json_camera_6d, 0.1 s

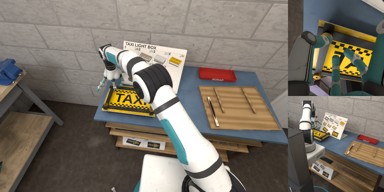R -188 -75 920, 0 59 80, 71 57 -42, 36, tips 0 -26 146, 113 -37 129, 15 20 146, -16 21 147, -111 -36 131. Base. Head 8 53. Camera 796, 0 -60 -80
{"arm": {"position": [-0.188, -0.075, 0.920], "rotation": [0.702, -0.571, 0.425, 0.712, 0.566, -0.416], "gripper": 0.036, "thumb": [0.000, -0.026, 0.146], "index": [0.113, -0.037, 0.129], "middle": [0.015, 0.020, 0.146], "ring": [-0.016, 0.021, 0.147], "little": [-0.111, -0.036, 0.131]}, "base": [0.000, 0.000, 0.000], "head": [0.140, 0.926]}

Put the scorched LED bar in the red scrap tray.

{"arm": {"position": [-0.152, -0.056, 0.898], "rotation": [0.702, -0.571, 0.426, 0.712, 0.564, -0.417], "gripper": 0.036, "thumb": [0.000, -0.027, 0.147], "index": [0.113, -0.037, 0.129], "middle": [0.015, 0.021, 0.146], "ring": [-0.015, 0.021, 0.147], "little": [-0.113, -0.037, 0.129]}, "base": [0.000, 0.000, 0.000], "head": [0.138, 0.926]}
